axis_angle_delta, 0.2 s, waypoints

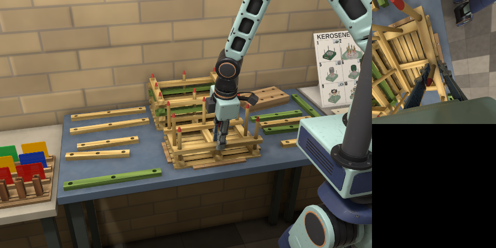R 290 312 86, 19 0 -98, -98 -1 -19, 24. Base. Camera -641 627 726, 84 -19 -51, -22 -97 -1

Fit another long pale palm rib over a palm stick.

position: 0.0 0.0 -2.2; rotation: -0.01 -1.00 -0.03 0.5; gripper: 0.0
